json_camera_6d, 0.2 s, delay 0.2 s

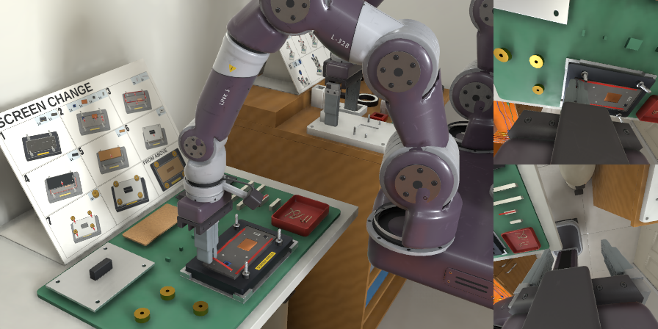R 211 -117 1307, -1 88 47, 54 -39 75, 94. L -71 156 1033, -1 89 46, 53 -39 75, 3. Base. Camera 682, 1 -88 -47
{"right": {"position": [0.211, -0.117, 1.307], "rotation": [-0.842, -0.256, 0.475, 0.540, -0.391, 0.746], "gripper": 0.094}, "left": {"position": [-0.071, 0.156, 1.033], "rotation": [-0.846, -0.253, 0.470, 0.533, -0.388, 0.751], "gripper": 0.003}, "base": [0.000, 0.000, 0.000]}

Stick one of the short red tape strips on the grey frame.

{"right": {"position": [0.211, -0.117, 1.307], "rotation": [-0.842, -0.255, 0.476, 0.540, -0.391, 0.745], "gripper": 0.094}, "left": {"position": [-0.071, 0.157, 1.033], "rotation": [-0.846, -0.253, 0.470, 0.534, -0.389, 0.751], "gripper": 0.000}, "base": [0.000, 0.000, 0.000]}
